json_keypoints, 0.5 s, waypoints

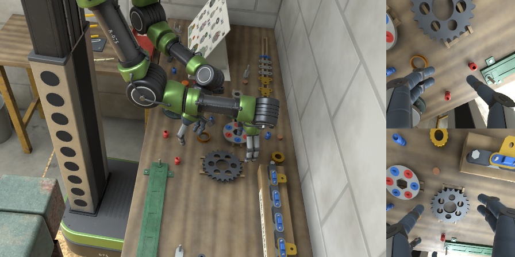R 544 -154 946, 0 0 -100, 34 -94 0, 102, tips 0 -60 146, 12 59 147, -12 59 147. L 354 -120 913, 0 0 -100, -54 -84 0, 60, tips 0 39 146, 12 -38 146, -12 -38 146. Base. Camera 406 -1021 1894, -3 69 -72, 99 13 8
{"right": {"points": [543.2, -153.4, 1065.9, 523.1, -96.3, 945.7, 564.4, -210.9, 946.1], "thumb": [0.0, -60.2, 145.7], "index": [11.5, 58.7, 146.8], "middle": [-11.5, 58.6, 146.8]}, "left": {"points": [354.5, -119.3, 1033.0, 332.6, -153.0, 913.1, 376.0, -86.0, 912.9], "thumb": [0.0, 39.1, 145.6], "index": [11.5, -37.8, 146.4], "middle": [-11.5, -37.8, 146.4]}, "base": [0.0, 0.0, 0.000]}

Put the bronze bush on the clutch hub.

{"right": {"points": [543.5, -154.0, 1065.4, 523.2, -96.4, 945.3, 564.8, -211.5, 945.4], "thumb": [0.0, -60.5, 145.6], "index": [11.5, 59.0, 146.7], "middle": [-11.5, 59.0, 146.7]}, "left": {"points": [354.4, -119.8, 1032.4, 332.4, -153.4, 912.5, 375.9, -86.2, 912.4], "thumb": [0.0, 39.3, 145.1], "index": [11.5, -38.1, 146.5], "middle": [-11.5, -38.1, 146.5]}, "base": [46.6, 81.4, 0.014]}
